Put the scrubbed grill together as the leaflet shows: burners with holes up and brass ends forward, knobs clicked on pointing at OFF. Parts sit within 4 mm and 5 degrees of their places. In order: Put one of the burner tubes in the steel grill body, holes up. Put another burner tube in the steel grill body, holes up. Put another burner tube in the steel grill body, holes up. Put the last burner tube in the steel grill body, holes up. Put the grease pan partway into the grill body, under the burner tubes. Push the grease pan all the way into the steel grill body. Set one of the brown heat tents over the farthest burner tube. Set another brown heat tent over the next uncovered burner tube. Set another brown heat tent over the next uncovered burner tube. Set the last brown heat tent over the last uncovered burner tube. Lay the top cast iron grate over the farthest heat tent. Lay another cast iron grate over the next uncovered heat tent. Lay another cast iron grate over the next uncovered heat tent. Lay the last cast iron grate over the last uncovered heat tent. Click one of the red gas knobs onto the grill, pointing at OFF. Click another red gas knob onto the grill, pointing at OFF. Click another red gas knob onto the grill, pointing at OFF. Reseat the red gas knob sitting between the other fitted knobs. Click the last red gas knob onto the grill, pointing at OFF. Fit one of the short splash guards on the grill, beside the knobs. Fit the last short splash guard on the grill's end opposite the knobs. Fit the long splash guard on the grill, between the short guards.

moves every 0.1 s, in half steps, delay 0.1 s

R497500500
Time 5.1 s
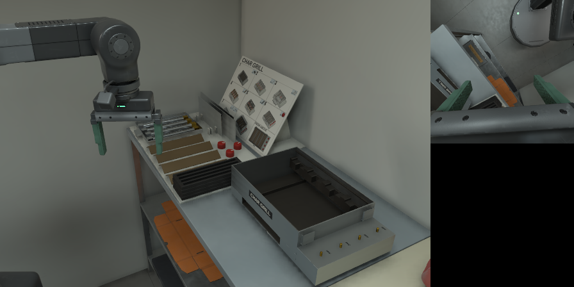C529 R454603425500600500400500500110e368527397

B503500498
B510498492
B519496484
B529495475
B538493468
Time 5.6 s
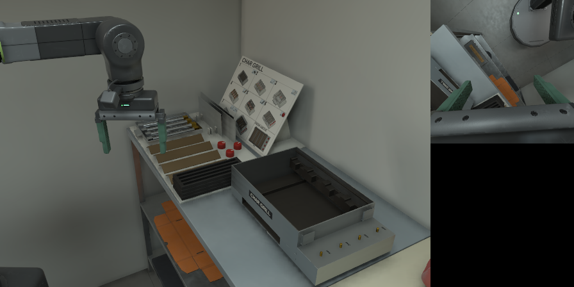C529 R457603427500600500400500504110e369527401

B546491462
B552490456
B557488452
R499498502 B561487448
B564486446
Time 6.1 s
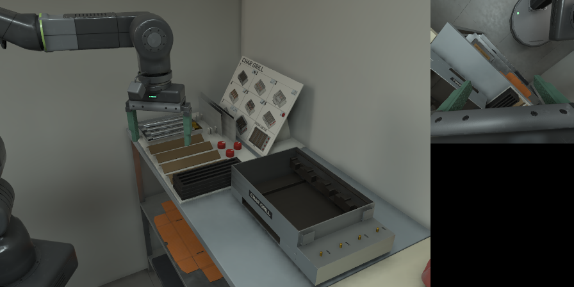C529 R471603438500600500402500520110e379527424

B565486445
B565486445
B564487446
B561487448
B556488452
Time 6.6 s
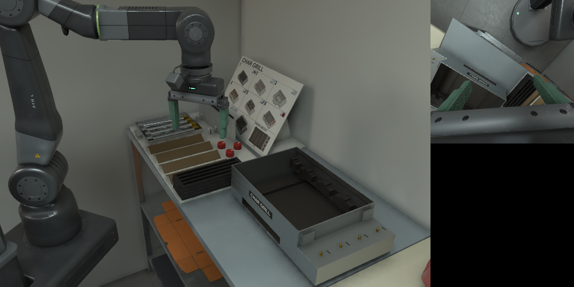C529 R492603448500600500408500540110e399527454

B550490458
B543492464
B535493470
B526495477
B517497485
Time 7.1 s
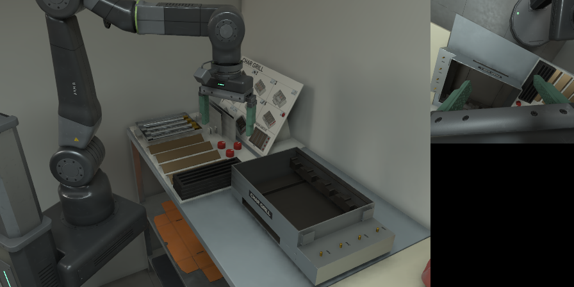C529 R507603452500600500415500553110e417527472

B508499493
hold
hold
hold
hold
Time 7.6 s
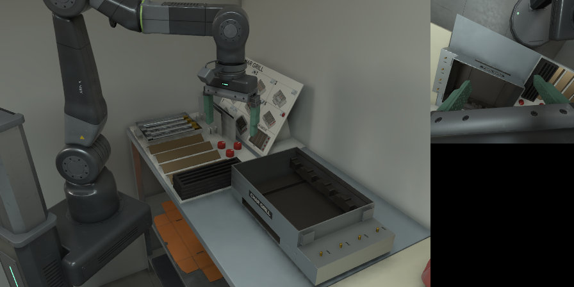C529 R508603452500600500416500555110e420527475

E501501
E513514
E536541
E562571
E578589
E576586
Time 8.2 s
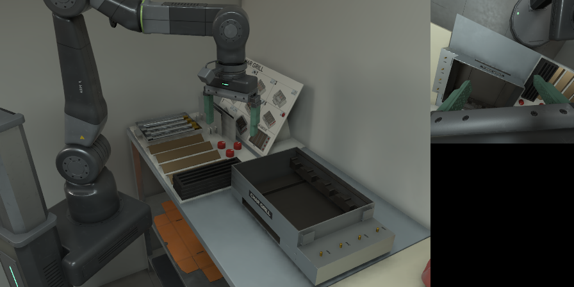C529 R508603452500600500416500555110e420527475

E555562
hold
hold
hold
hold
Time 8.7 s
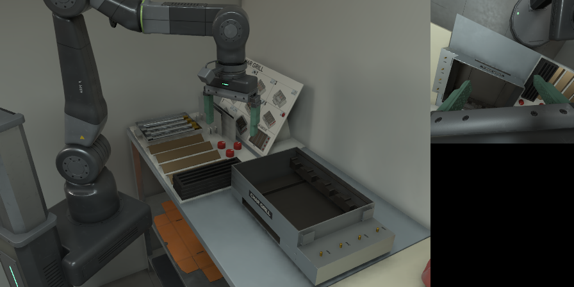C529 R508603452500600500416500555110e420527475

hold
hold
R485504531500504500500
R472512563501506498500
R463516588501508498500
R457520601503510499500
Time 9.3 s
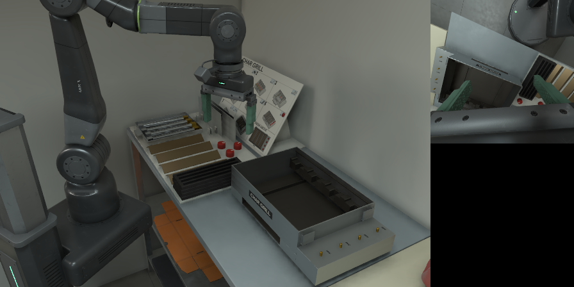C529 R506604459500600500418500557110e416527476

R455522611504512498500
R453522615504512498500
R450522615504512498500
R450522615503512499500
R453522615503512499500
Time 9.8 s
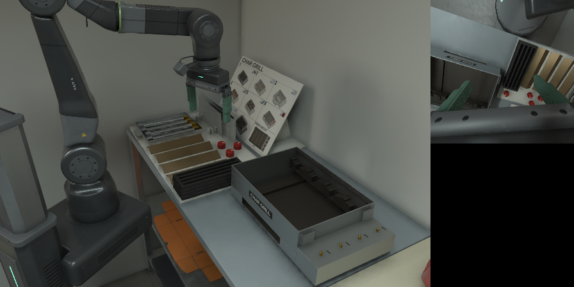C529 R493610489502600502424501565110e404527475

R455524616504512498500
R452522616504512498500
R452522616506512499500
R453524615506512499500
R455524616504512498500
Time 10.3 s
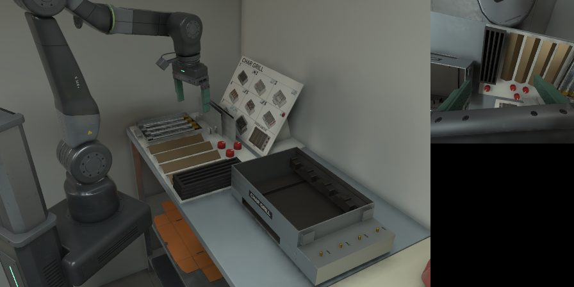C529 R480617520505600503432501574110e404527473

R454522618503512499500
R454522618503512499500
R454524613504512498500
R456522610504510498500
R461518598504510498500
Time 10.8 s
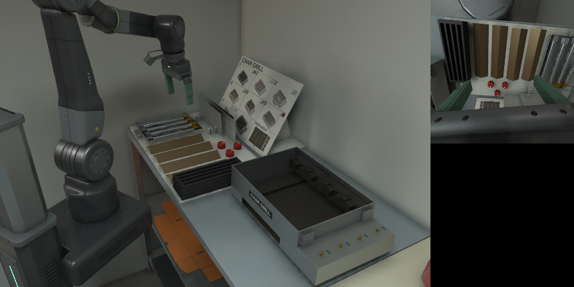C529 R467623552507600504441501581110e411527483

R465516585503508499500
R473512566504506500500
R482510548503506499500
R492506523
R497500508
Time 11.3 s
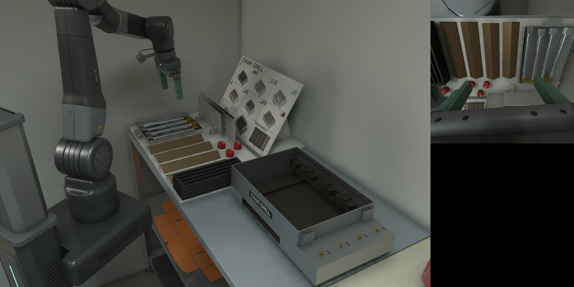C529 R459628573509599505448501585110e414529497

hold
hold
hold
hold
R502498497
hold
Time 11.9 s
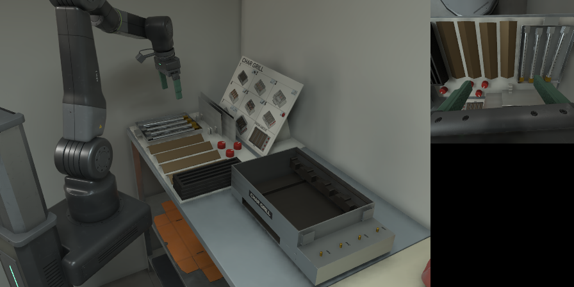C529 R458628574509599505448500585110e414529498

hold
hold
R486524515499502502460
R472550532500502504460
R462570549498504506460
R455582559497506505500
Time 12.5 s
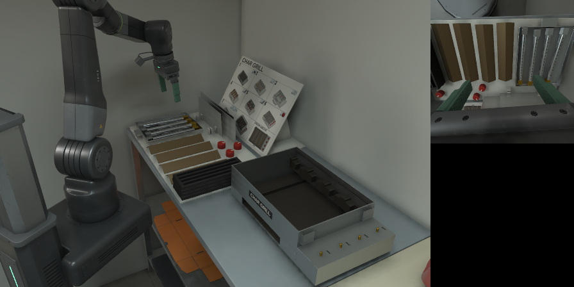C529 R456633577508600504449500586110e415530503

R452588564497506505460
R453588563498506506460
R459578557498506506460
R464566548498504506474
R472550537500502504500
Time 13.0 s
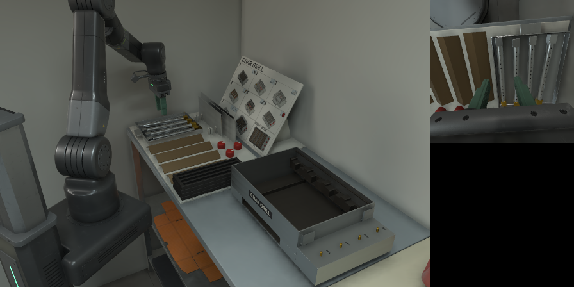C529 R444657594503600500454501589032e415540527

R479536525501502503500
R491518511
R499504502
hold
R499498497
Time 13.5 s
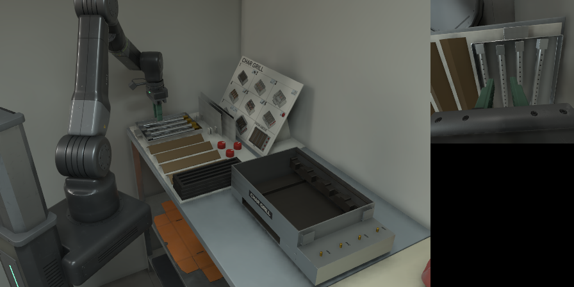C529 R439665601500600500455500589027e415545536

hold
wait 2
R516514505
R534530514
R542542520
R542544520
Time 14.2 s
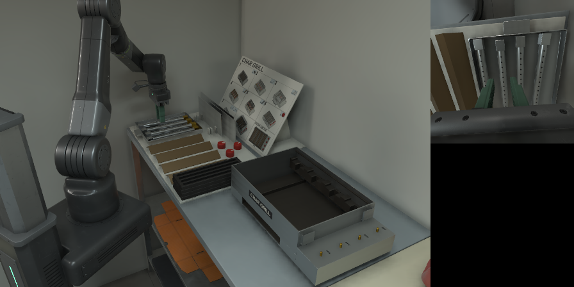C529 R442669602500600500455500589027e417547539

R534542517
R524538511
R514534504
R504530500
R499518497
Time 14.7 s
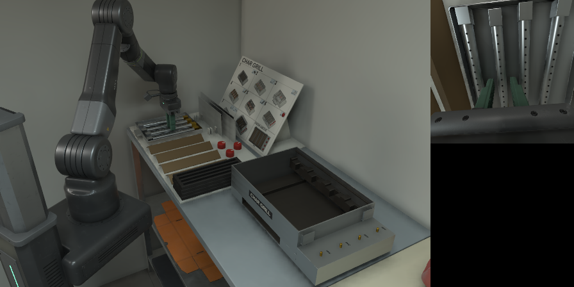C529 R451680607500600500455500589027e422556548

R499504497
hold
R499498497500500500473
hold
hold
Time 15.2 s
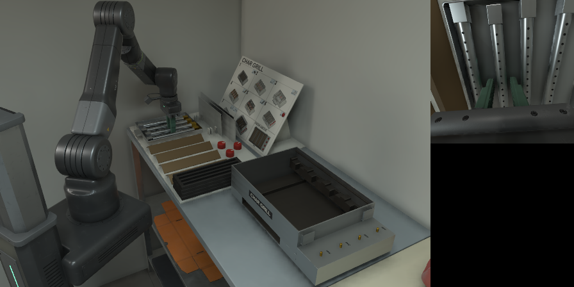C529 R451683607500600500455500589027e422557549

hold
hold
hold
R501468498
R501436498
R499408497
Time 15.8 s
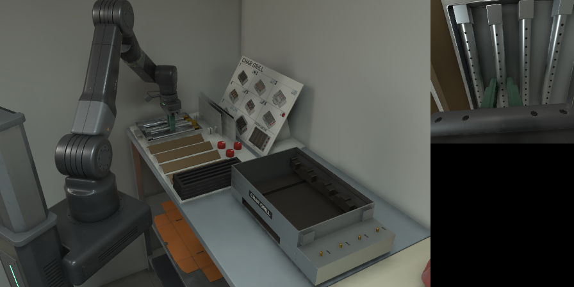C529 R451678607500600500455500589016e422555548

R503396495500502500500
R519400474500514500500
R538418448500528500500
R557450422500542500500
R569480406499552502500
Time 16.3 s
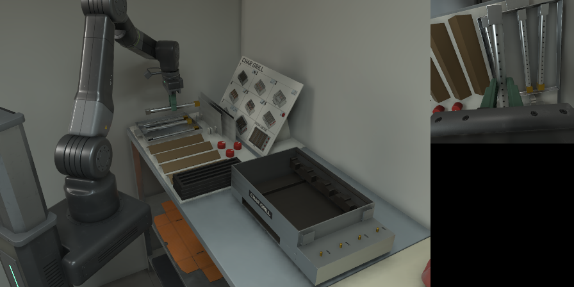C529 R456654599500600500469500595016e421544533

R573496400499556502500
R574498398500556500500
R574496398499556497500
R573496400499556497500
R573496400498556499500
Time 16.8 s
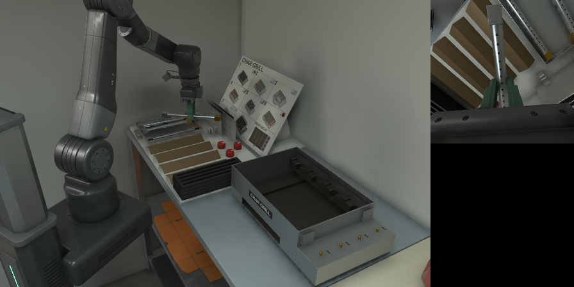C529 R477653572500600500522500597016e428537518

R574496398500556500500
R574496398500556500500
R573496400498556499500
R573496400498556499500
R573496400498556499500
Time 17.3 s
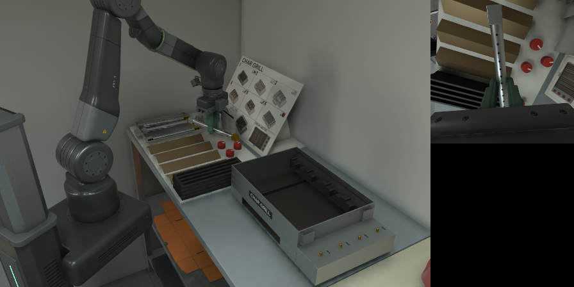C529 R497652544499600500570500572016e436535506

R573496400498556499500
R573498400498554499500
R573498400498556499500
R575496401498556499500
R576496399498556499500
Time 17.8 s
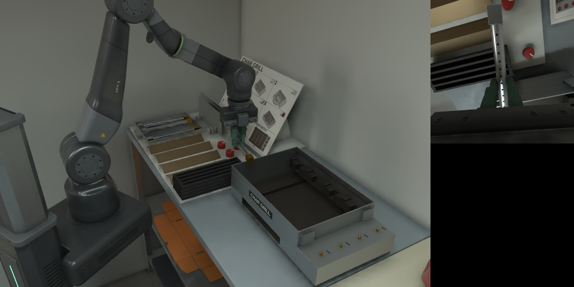C529 R518652516499600500597501526016e446536498

R574498398498556499500
R573496400498556499500
R572496401498556499500
R573496400498556499500
R575496401499556497500
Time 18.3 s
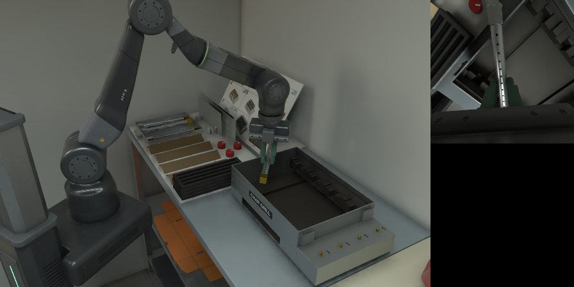C529 R539651489499600500596501472016e460541489

R572496401499556497500
R572496401498554499500
R571496403500554500500
R569498406500552500500
R560498417498546499500
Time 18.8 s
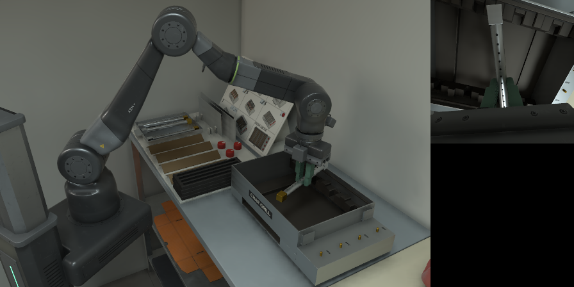C529 R559650461499600501568501427016e475551478

R550502430498540499500
R534512450498528499500
R519520470498516499500
R507512485499508497500
hold
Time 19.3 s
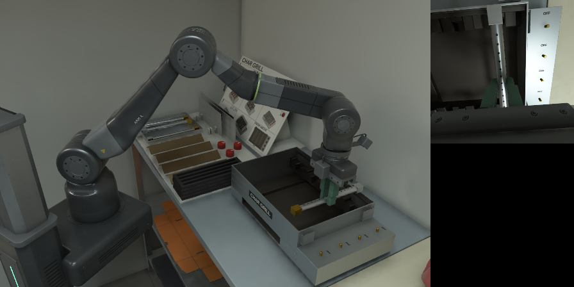C529 R570654446499600500545500411016e486561470

R499498502500500500500
R499498502
hold
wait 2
R496498502
R493496503
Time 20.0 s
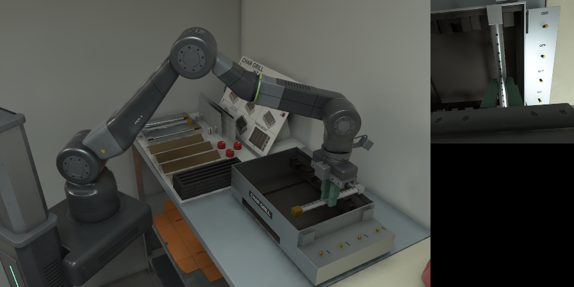C529 R570654446500600500545500411016e487562470

hold
hold
hold
R497522498
R494546494
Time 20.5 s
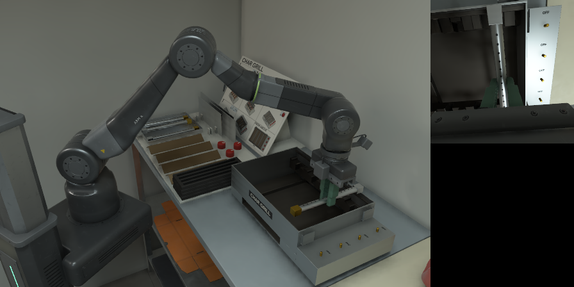C529 R570654447500600500545500411016e486561470

R493554496501500498500
R496550500
R497544501
R498536499
R497530501
